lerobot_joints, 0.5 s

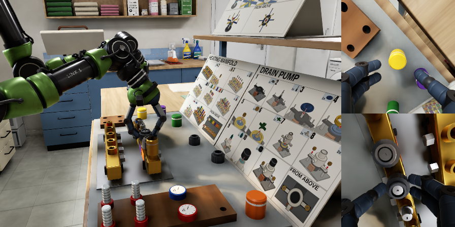R joints -32 7 100 -27 -78 -138, 508 -15 91, -1 -1 -100, -98 20 1, 34, tips 0 -27 145, 12 24 146, -12 25 147. L joints 12 8 101 -18 -74 -153, 553 359 108, 0 0 -100, 76 65 0, 54, tips 0 36 145, 12 -35 146, -12 -35 146. Torso joints 736. Base. Camera 404 -755 377, 23 93 -30, 97 -25 -2
{"right_j1.pos": -31.5, "right_j2.pos": 7.1, "right_j3.pos": 100.2, "right_j4.pos": -26.6, "right_j5.pos": -77.9, "right_j6.pos": -138.4, "right_grip.pos": 27, "right_thumb_x.pos": 0.0, "right_thumb_y.pos": -26.6, "right_thumb_z.pos": 144.7, "right_index_x.pos": 11.5, "right_index_y.pos": 24.2, "right_index_z.pos": 145.7, "right_middle_x.pos": -11.5, "right_middle_y.pos": 24.8, "right_middle_z.pos": 146.7, "left_j1.pos": 12.4, "left_j2.pos": 8.3, "left_j3.pos": 101.5, "left_j4.pos": -18.3, "left_j5.pos": -73.8, "left_j6.pos": -152.6, "left_grip.pos": 42, "left_thumb_x.pos": 0.0, "left_thumb_y.pos": 35.7, "left_thumb_z.pos": 145.3, "left_index_x.pos": 11.5, "left_index_y.pos": -35.3, "left_index_z.pos": 146.3, "left_middle_x.pos": -11.5, "left_middle_y.pos": -34.6, "left_middle_z.pos": 146.4, "t1.pos": 735.5, "forward.pos": 0.0, "left.pos": 0.0, "turn_left.pos": 0.0}

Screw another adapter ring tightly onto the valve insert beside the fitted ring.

{"right_j1.pos": -31.2, "right_j2.pos": 6.9, "right_j3.pos": 100.3, "right_j4.pos": -26.0, "right_j5.pos": -76.8, "right_j6.pos": -138.7, "right_grip.pos": 22, "right_thumb_x.pos": 0.0, "right_thumb_y.pos": -22.2, "right_thumb_z.pos": 143.9, "right_index_x.pos": 11.5, "right_index_y.pos": 19.4, "right_index_z.pos": 145.3, "right_middle_x.pos": -11.5, "right_middle_y.pos": 17.7, "right_middle_z.pos": 145.4, "left_j1.pos": 12.3, "left_j2.pos": 8.4, "left_j3.pos": 101.3, "left_j4.pos": -18.4, "left_j5.pos": -73.8, "left_j6.pos": -152.5, "left_grip.pos": 43, "left_thumb_x.pos": 0.0, "left_thumb_y.pos": 35.2, "left_thumb_z.pos": 145.0, "left_index_x.pos": 11.5, "left_index_y.pos": -35.4, "left_index_z.pos": 146.2, "left_middle_x.pos": -11.5, "left_middle_y.pos": -34.6, "left_middle_z.pos": 146.5, "t1.pos": 735.5, "forward.pos": -0.1, "left.pos": 0.0, "turn_left.pos": 0.0}
